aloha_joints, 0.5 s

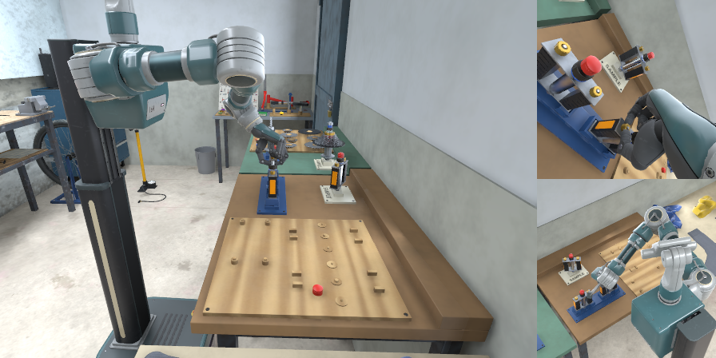R joints 98 11 -115 117 52 -90 98, 454 34 107, 5 -34 -94, 99 14 0, 3, tips 16 34 106, 18 57 108, 6 46 62, -10 43 56, -22 42 51. Torso joints 738. Base. Camera 498 -869 440, -6 92 -38, 100 7 1
[1.719, 0.197, -2.010, 2.046, 0.907, -1.571, 1.708, 0.03, 0.016, 0.034, 0.106, 0.018, 0.057, 0.108, 0.006, 0.046, 0.062, -0.010, 0.043, 0.056, -0.022, 0.042, 0.051, 0.738, 0.000, 0.000, 0.000]

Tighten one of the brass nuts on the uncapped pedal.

[1.670, 0.133, -1.953, 1.943, 1.032, -1.739, 1.878, 0.00, 0.020, 0.047, 0.099, 0.021, 0.043, 0.100, 0.006, 0.046, 0.062, -0.010, 0.044, 0.055, -0.022, 0.042, 0.051, 0.738, 0.000, 0.000, 0.000]
